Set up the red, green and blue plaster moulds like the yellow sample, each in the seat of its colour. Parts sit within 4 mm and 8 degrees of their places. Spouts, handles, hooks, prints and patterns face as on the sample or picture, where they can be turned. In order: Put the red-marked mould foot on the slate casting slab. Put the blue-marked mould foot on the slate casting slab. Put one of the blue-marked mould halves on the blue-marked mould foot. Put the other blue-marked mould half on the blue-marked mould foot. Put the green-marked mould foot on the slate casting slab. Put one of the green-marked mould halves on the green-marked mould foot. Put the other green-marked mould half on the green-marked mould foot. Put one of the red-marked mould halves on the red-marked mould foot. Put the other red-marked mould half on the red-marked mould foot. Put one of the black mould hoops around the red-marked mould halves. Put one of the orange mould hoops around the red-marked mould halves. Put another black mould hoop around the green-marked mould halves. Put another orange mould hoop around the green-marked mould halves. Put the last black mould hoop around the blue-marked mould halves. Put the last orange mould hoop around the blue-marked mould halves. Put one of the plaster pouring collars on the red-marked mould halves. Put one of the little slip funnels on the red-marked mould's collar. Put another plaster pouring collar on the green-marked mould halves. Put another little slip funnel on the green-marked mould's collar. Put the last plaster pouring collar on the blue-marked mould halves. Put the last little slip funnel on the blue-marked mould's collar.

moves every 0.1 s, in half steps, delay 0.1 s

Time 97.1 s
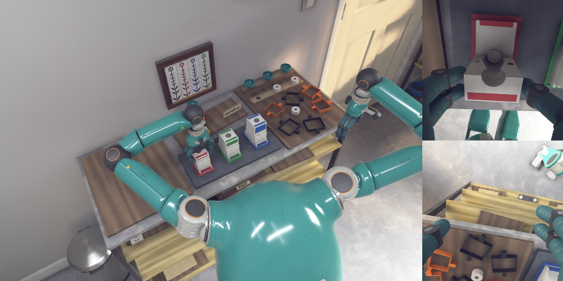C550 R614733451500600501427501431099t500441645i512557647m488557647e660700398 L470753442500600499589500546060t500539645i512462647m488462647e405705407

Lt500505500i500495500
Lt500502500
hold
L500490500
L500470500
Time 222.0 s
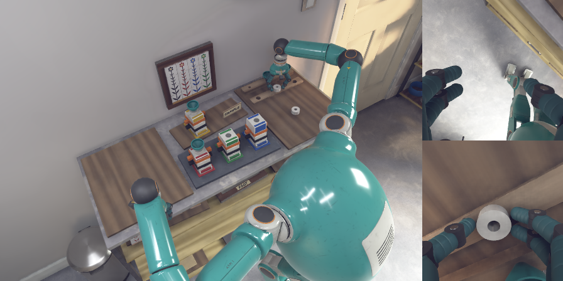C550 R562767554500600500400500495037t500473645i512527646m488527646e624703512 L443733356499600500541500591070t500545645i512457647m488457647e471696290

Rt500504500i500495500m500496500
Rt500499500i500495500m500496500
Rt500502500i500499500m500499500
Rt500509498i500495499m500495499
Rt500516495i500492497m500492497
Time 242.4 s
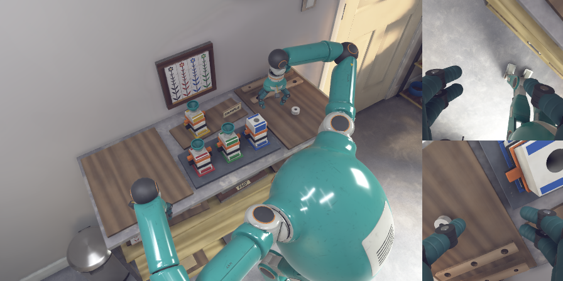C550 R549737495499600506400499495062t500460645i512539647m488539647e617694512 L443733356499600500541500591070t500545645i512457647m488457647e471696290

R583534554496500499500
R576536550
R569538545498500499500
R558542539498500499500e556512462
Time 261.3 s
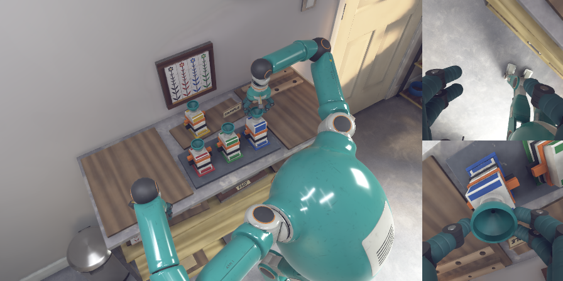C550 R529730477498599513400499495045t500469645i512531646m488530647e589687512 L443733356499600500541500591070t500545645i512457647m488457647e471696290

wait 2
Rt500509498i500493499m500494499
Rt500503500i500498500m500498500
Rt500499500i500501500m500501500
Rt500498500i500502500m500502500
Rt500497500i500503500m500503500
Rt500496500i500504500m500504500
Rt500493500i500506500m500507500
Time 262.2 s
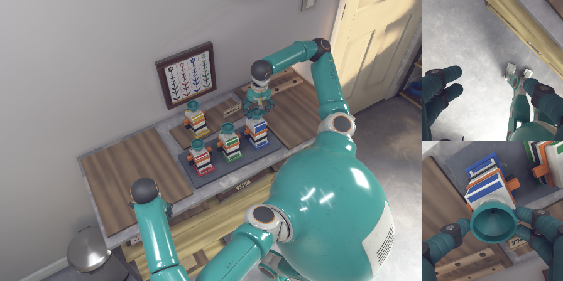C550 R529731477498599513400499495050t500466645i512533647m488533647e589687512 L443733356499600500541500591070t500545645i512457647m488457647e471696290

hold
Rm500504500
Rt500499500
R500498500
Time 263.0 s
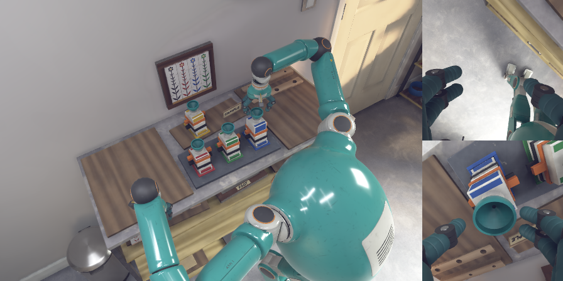C550 R530727478498599513400499495062t500460645i512539647m488539647e590686512 L443733356499600500541500591070t500545645i512457647m488457647e471696290

R532478518e541492497
R543482523498500499500
R555486530496500501500
R565492538494500500500
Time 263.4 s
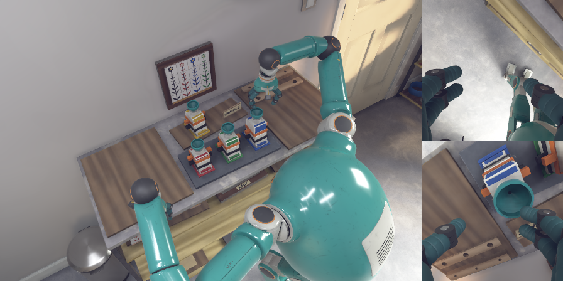C550 R539722483498599512400499495062t500460645i512539647m488539647e602686512 L443733356499600500541500591070t500545645i512457647m488457647e471696290

R576496543494500498500
R584498546492500497500
R587502547492500497500
R585506549494500498500
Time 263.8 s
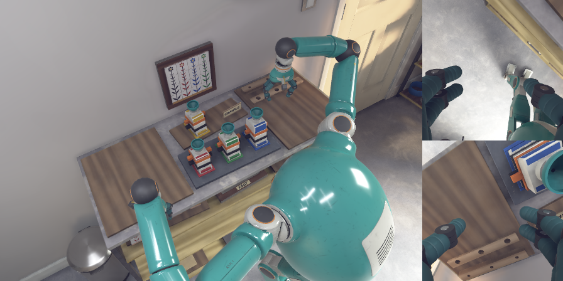C550 R554722491499600507400499495062t500460645i512539647m488539647e617690510 L443733356499600500541500591070t500545645i512457647m488457647e471696290

R576508543494500498500
R564510535494500498500
R553514529496500499500
R542518525498500499500
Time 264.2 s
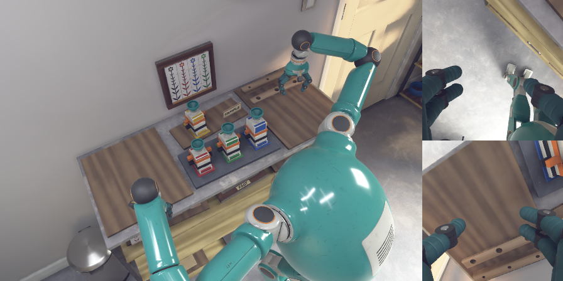C550 R569724499500600502400500495062t500460645i512539647m488539647e636696504 L443733356499600500541500591070t500545645i512457647m488457647e471696290

R528522516498500499500
R518524510
R509516505
hold
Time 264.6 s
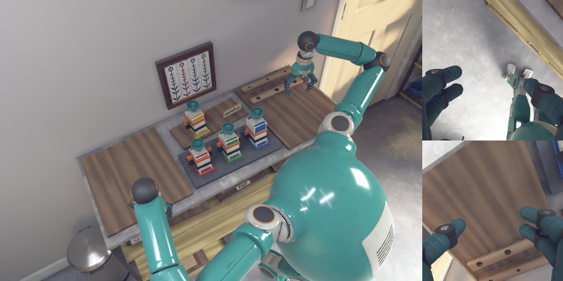C550 R575729503500600501400500495062t500460645i512539647m488539647e644698499 L443733356499600500541500591070t500545645i512457647m488457647e471696290

hold
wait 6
R500502500
hold
hold
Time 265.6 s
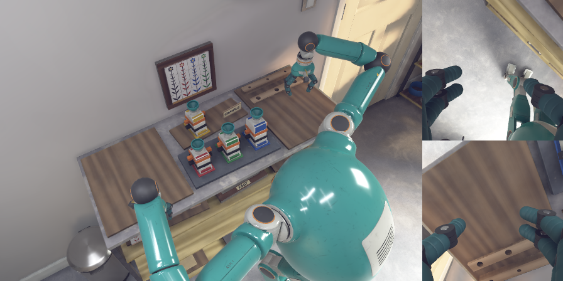C550 R575729503500600501400500495062t500460645i512539647m488539647e644698499 L443733356499600500541500591070t500545645i512457647m488457647e471696290

hold
hold
hold
hold
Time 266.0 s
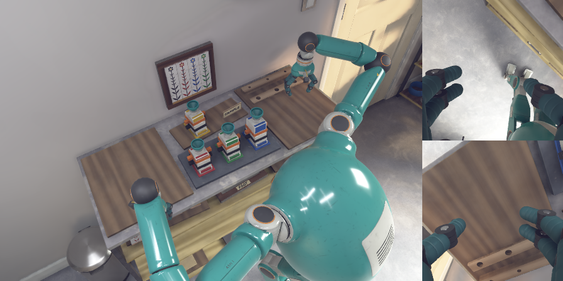C550 R575729503500600501400500495062t500460645i512539647m488539647e644698499 L443733356499600500541500591070t500545645i512457647m488457647e471696290

hold
hold
hold
hold
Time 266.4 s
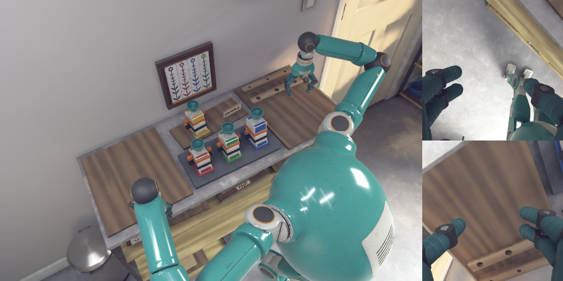C550 R575729503500600501400500495062t500460645i512539647m488539647e644698499 L443733356499600500541500591070t500545645i512457647m488457647e471696290

done
